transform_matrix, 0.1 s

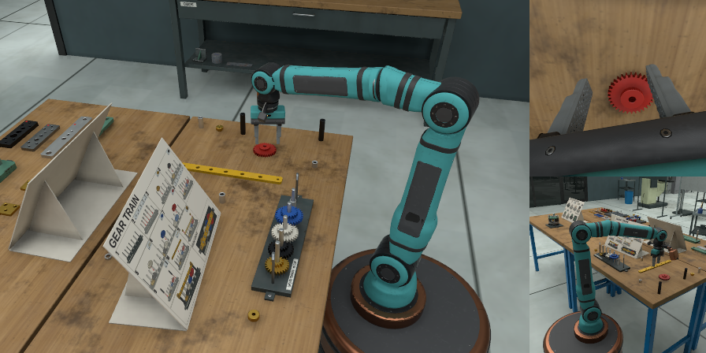R 557 -67 947, 0 1 -100, 90 43 0, 60. Base. Camera 14 1190 1818, 32 -73 -60, -91 -40 0
matrix: -0.426 0.905 -0.001 0.557 0.905 0.426 0.013 -0.067 0.012 0.004 -1.000 0.947; gripper: 0.060
base: 0.000 0.000 0.000

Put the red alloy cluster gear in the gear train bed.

matrix: -0.364 0.932 0.003 0.587 0.932 0.364 0.002 -0.116 0.001 0.003 -1.000 0.920
